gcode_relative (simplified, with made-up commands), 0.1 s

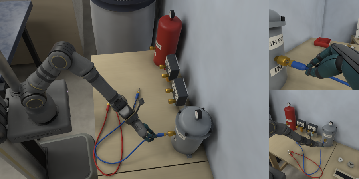R 541 -257 117, 69 -20 -70, -9 -98 19, 0, tips 13 31 106, 17 45 106, 2 41 105. Base. Camera 325 -666 1130, 16 55 -82, 97 -23 3

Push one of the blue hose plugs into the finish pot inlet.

G91 G1 X3.5 Y-0.2 Z-0.1
